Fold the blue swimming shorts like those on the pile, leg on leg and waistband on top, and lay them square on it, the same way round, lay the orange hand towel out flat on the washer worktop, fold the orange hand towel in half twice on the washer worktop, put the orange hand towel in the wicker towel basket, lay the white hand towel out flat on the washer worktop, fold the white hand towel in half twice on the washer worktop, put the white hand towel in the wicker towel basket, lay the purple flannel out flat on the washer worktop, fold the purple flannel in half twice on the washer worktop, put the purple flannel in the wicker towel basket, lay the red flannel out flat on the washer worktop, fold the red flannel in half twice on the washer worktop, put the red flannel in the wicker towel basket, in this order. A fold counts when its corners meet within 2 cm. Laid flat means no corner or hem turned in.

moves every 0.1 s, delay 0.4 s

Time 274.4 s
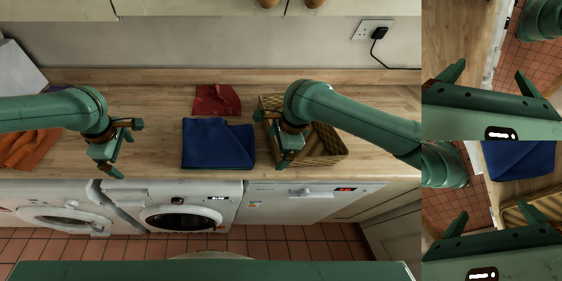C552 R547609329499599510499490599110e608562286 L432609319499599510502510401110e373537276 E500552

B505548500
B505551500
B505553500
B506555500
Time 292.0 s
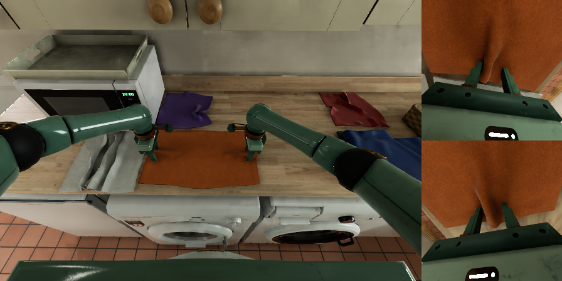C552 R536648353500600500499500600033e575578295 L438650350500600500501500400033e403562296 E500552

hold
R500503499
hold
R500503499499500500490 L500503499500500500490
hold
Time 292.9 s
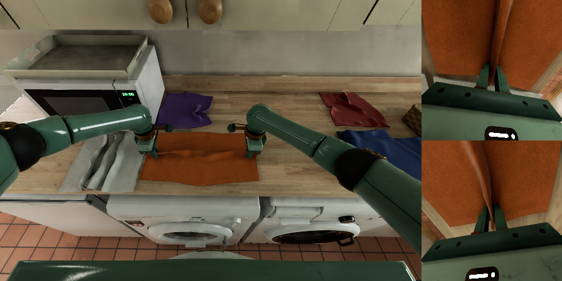C552 R536649353500600500499500600014e575578295 L438650350501600500501500400014e403562296 E500552

hold
hold
hold
R500502500499500499490
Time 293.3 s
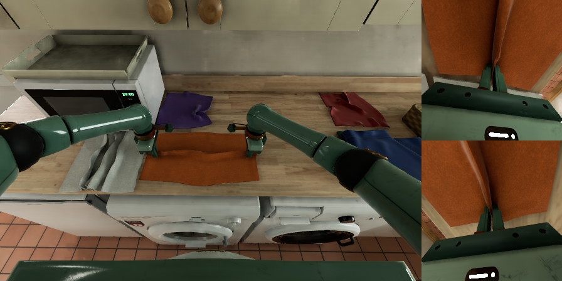C552 R536648353500600500499500600006e576578295 L437650350501600500502500400007e403562296 E500552

hold
hold
R501503500
hold
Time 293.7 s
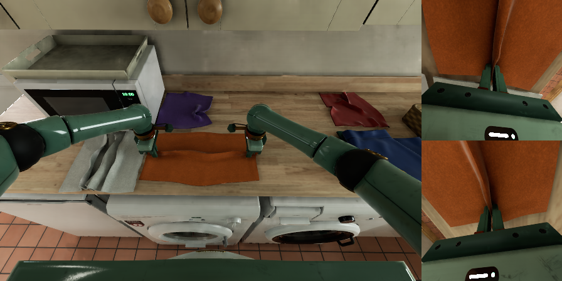C552 R536648353500600500499500600005e575578295 L437650351501600499502499400007e403562296 E500552

hold
R500502499
hold
R500503500
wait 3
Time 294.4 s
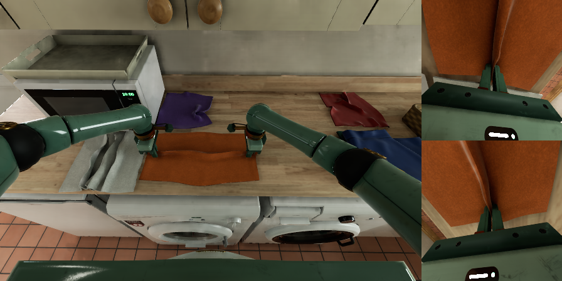C552 R536648353500600500499500600005e575578295 L437650351501600499502499400007e403562296 E500552

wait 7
R500502500
hold
hold
hold
hold
hold
hold
R500503499
hold
hold
hold
hold
hold
R500502500
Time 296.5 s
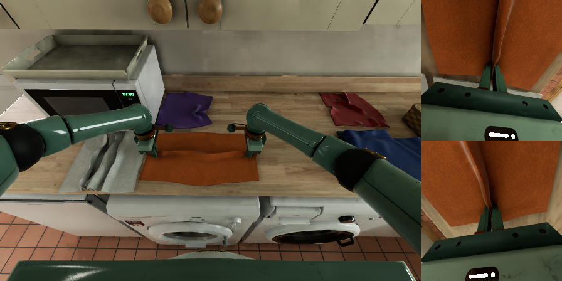C552 R536649353500600500499500600005e575578295 L437650351501600499502499400007e403562296 E500552

hold
hold
R500503500
hold
hold
hold
R501502499 L500504499
hold
R500503500 L499503499
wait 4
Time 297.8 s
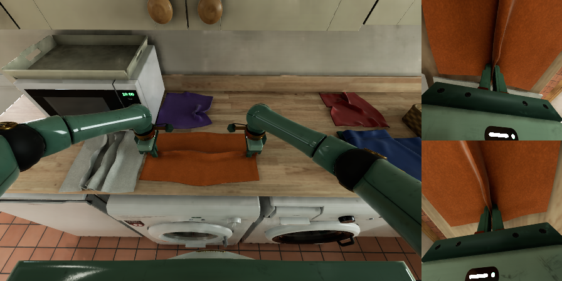C552 R536648353500600500499500600005e575578295 L438650351501600499502499400007e403562296 E500552

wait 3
R501496500500499501500 L499496499501501501500
R502489501501499501500 L499488499
R503481502502500500500 L501480500502500501500
R504475501502500500500 L502474501502500501500
R505472502502500500500 L504472502502500500500
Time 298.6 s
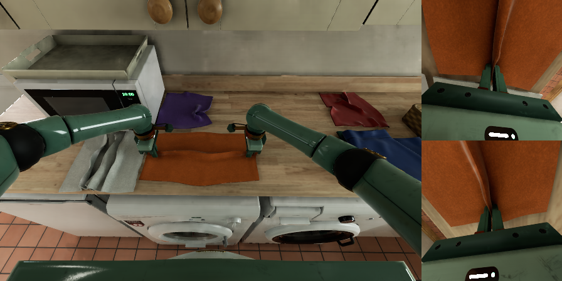C552 R536648353500600500499500600005e576578295 L437649350500600500501500400007e402562296 E500552

R505472504503500500500 L505472504503500500500
R507474505504500500500 L506474505504500500500
R508475506505500500500 L508475506505500500500
R510474509507500500500 L510474508507500500500
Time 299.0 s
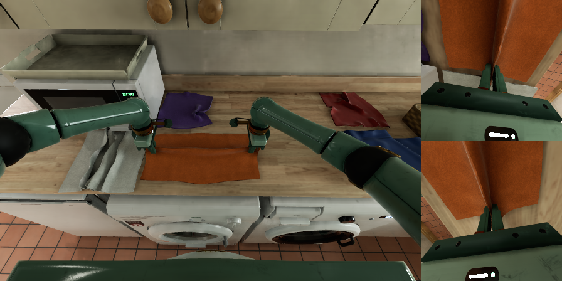C552 R537638354499600503499497600005e581575295 L438640351499600503501503400007e399557296 E500552

R512475511507500500500 L511475510507500500500
R513478513507500500500 L512477512507500500500
R514480515507500500500 L513480514507501500500
R514483517507500500500 L514483517507500500500
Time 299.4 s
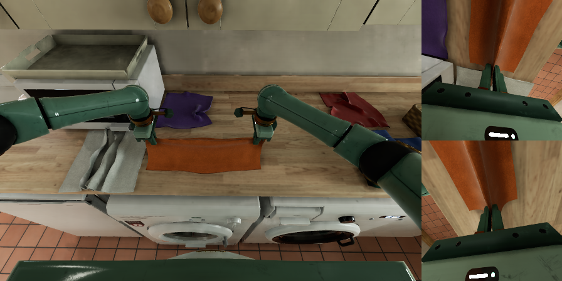C552 R541627356500599511499489599005e587571295 L442628354499599511501511401006e397551296 E500552

R513486518507500500500 L514486518507500500500
R512489519507500500500 L512489518506500500500
R511492517506500500500 L510492517505500500500
R509495514504500500500 L508494513504500500500
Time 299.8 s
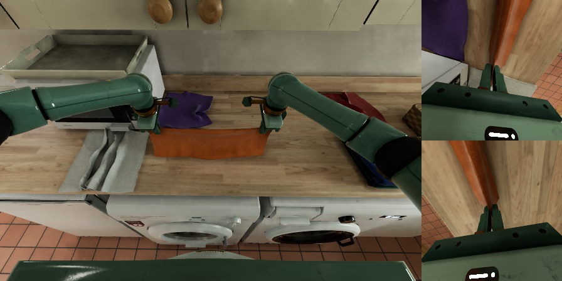C552 R546618363499598520499480598005e591568295 L447620360499598521501521402006e399548298 E500552

R506496510503500500500 L506496509503500500500
R503498505 L503498505
hold
hold
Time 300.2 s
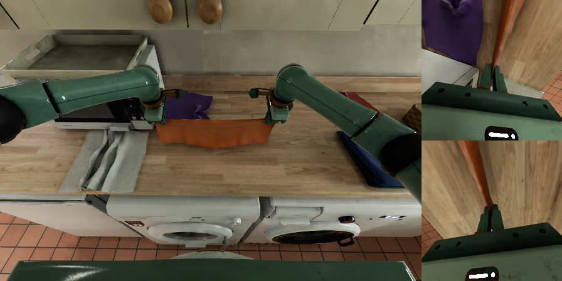C552 R551615370499596528499472596005e592566296 L452616367499596528501528404006e403547301 E500552

hold
R500499499501500500500
L500499499501500500500
hold
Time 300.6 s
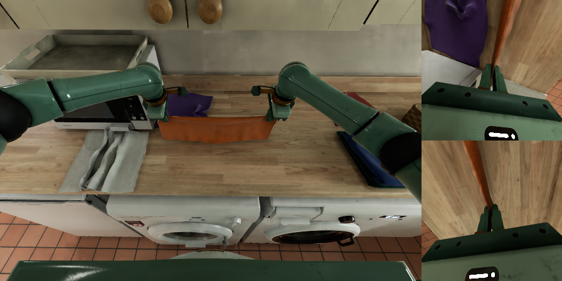C552 R552614371499596529499471596005e592566296 L452616369499596529501529404006e405547301 E500552

hold
hold
hold
hold
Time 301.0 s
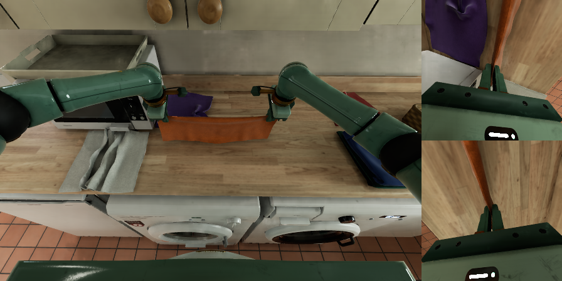C552 R552614371499596530499470596005e592566296 L452616368499595530501530404006e404547301 E500552

hold
hold
hold
hold
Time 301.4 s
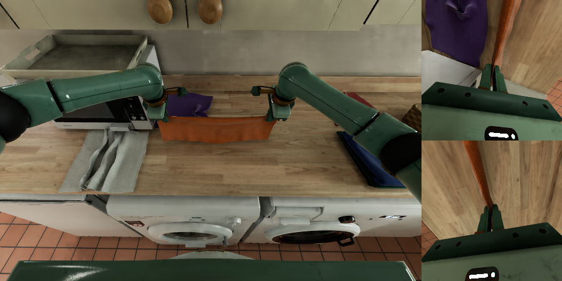C552 R552614371499596529499471596005e592566296 L452616369499595530501530405006e404547301 E500552

hold
hold
hold
hold
